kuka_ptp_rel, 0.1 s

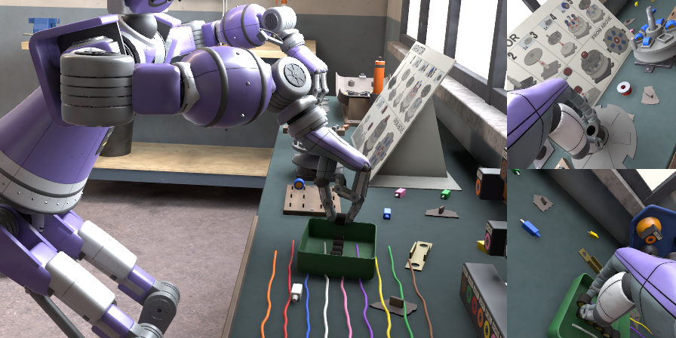R joints 139 77 -105 118 57 -70 52, 525 -356 54, -2 -17 -99, 99 -13 0, 4, tips 15 33 124, 16 59 126, 6 44 66, -10 42 59. L joints 103 85 -55 118 93 -66 3, 474 308 113, 0 0 -100, -87 50 0, 16, tips 15 -30 124, 23 -61 126, 6 -61 125, -10 -43 55. Torso joints 299. Base. Camera 448 -1292 400, -7 96 -29, 100 7 2

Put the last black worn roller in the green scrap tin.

R: PTP_REL {A1 0.70, A2 -0.32, A3 -2.30, A4 0.02, A5 -0.98, A6 0.88, A7 1.03}
R: GRIP(0.0)
L: PTP_REL {A1 -0.09, A2 0.03, A3 -0.07, A4 0.01, A5 -0.04, A6 0.12, A7 -0.02}
L: GRIP(1.2)
